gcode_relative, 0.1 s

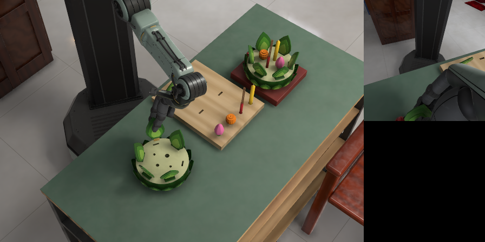R 606 77 128, 26 -46 -85, -93 13 -35, 3, tips 19 42 149, 31 63 150, 8 66 150, -14 52 68. Base. Camera 1549 -83 1480, -56 15 -81, 27 96 -1

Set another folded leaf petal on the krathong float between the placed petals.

G91 G1 X1.3 Y-2.1 Z-3.1 A0.0 B1.0 C1.2 S0.0
